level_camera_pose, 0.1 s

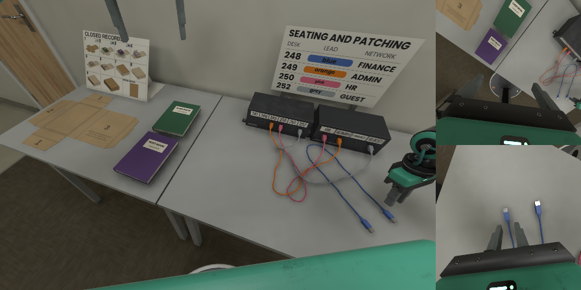R 529 516 237, 6 97 -25, -96 -1 -28, 27. L -135 129 428, 0 100 0, 99 0 12, 110. Base. Camera 583, 0 75 66, 100 0 0
R632629309506597475404499472027 L466532357500600500599500512110 B500500500

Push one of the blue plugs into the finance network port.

R632631309507597475404499472027
